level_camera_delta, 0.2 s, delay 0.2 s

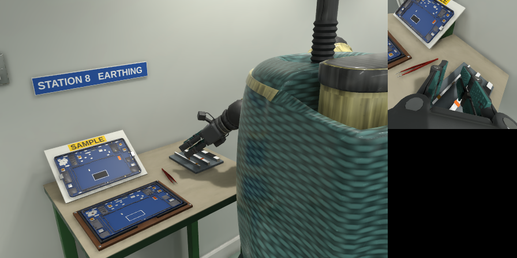R -35 463 1046, -74 61 27, 35 1 94, 32. Camera 1337, -1 35 94, 100 4 0

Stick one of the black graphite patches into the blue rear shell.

R531505563501535500500
